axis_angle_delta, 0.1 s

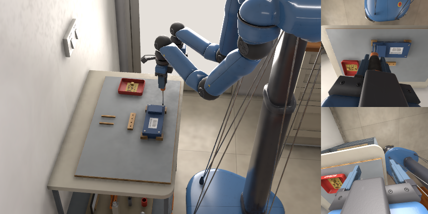R 312 -453 102, 0 0 -100, -100 8 0, 86. L 382 -182 196, 0 0 -100, 27 96 0, 33. Base. Camera 376 1392 1468, 1 -74 -67, -100 -1 0

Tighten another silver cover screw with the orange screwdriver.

right position: 0.0 0.0 0.0; rotation: 0.83 -0.55 0.08 0.1
left position: 0.0 0.1 0.0; rotation: 0.00 0.00 1.00 28.1; gripper: 0.0
base: 0.0 0.0 0.0
